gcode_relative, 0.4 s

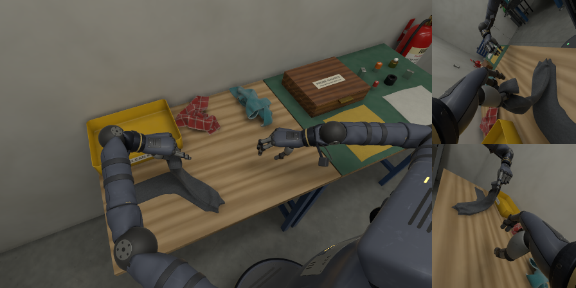R 461 -157 143, 27 26 -93, 66 65 38, 50, tips 15 15 125, 24 79 126, 6 80 125, -10 40 66, -21 39 60. L 625 135 168, 9 -32 -94, 53 82 -23, 8, tips 22 -47 121, 23 -99 126, 5 -41 123, -10 -43 57, -22 -42 52. Base. Camera 159 264 875, 49 -32 -81, -56 -83 -1

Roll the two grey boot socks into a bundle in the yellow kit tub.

T1 G91 G1 X0.0 Y0.0 Z0.0 A0.0 B0.0 C0.0 S49.8
T2 G91 G1 X16.0 Y27.0 Z-29.5 A0.1 B-1.4 C4.6 S10.9
